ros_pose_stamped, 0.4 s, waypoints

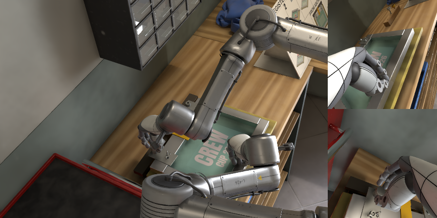R 713 -15 902, 0 -2 -100, 96 -29 0, 23, tips 15 31 134, 26 70 135, 7 71 135, -11 46 60. L 436 -84 878, 1 -1 -100, -75 67 -1, 0, tips 18 -46 133, 24 -56 134, 6 -57 134, -11 -61 131. Base. Camera 222 631 1926, 38 -57 -73, -89 -45 -11
right_pose: {position: {x: 0.7133, y: -0.0149, z: 0.9024}, orientation: {x: 0.803, y: 0.596, z: -0.006, w: 0.005}}
right_gripper: {position: 0.0226}
right_thumb: {thumb_x: 0.0155, thumb_y: 0.0314, thumb_z: 0.1335}
right_index: {index_x: 0.0262, index_y: 0.0698, index_z: 0.1346}
right_middle: {middle_x: 0.0070, middle_y: 0.0707, middle_z: 0.1349}
right_ring: {ring_x: -0.0108, ring_y: 0.0459, ring_z: 0.0603}
left_pose: {position: {x: 0.4357, y: -0.0836, z: 0.8777}, orientation: {x: -0.408, y: 0.913, z: -0.005, w: 0.001}}
left_gripper: {position: 0.0000}
left_thumb: {thumb_x: 0.0179, thumb_y: -0.0461, thumb_z: 0.1326}
left_index: {index_x: 0.0242, index_y: -0.0562, index_z: 0.1339}
left_middle: {middle_x: 0.0060, middle_y: -0.0573, middle_z: 0.1339}
left_ring: {ring_x: -0.0113, ring_y: -0.0615, ring_z: 0.1313}
base: {forward: 0.0000, left: 0.0000, turn_left: 0.000}

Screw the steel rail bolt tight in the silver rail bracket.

right_pose: {position: {x: 0.7142, y: -0.0166, z: 0.8984}, orientation: {x: 0.513, y: 0.858, z: -0.004, w: -0.002}}
right_gripper: {position: 0.0228}
right_thumb: {thumb_x: 0.0157, thumb_y: 0.0310, thumb_z: 0.1335}
right_middle: {middle_x: 0.0068, middle_y: 0.0704, middle_z: 0.1350}
right_ring: {ring_x: -0.0107, ring_y: 0.0449, ring_z: 0.0615}
left_pose: {position: {x: 0.4353, y: -0.0824, z: 0.8677}, orientation: {x: -0.411, y: 0.912, z: -0.002, w: 0.002}}
left_thumb: {thumb_x: 0.0169, thumb_y: -0.0433, thumb_z: 0.1338}
left_index: {index_x: 0.0246, index_y: -0.0585, index_z: 0.1350}
left_middle: {middle_x: 0.0065, middle_y: -0.0593, middle_z: 0.1349}
left_ring: {ring_x: -0.0113, ring_y: -0.0622, ring_z: 0.1313}
base: {forward: 0.0000, left: -0.0001, turn_left: 0.000}
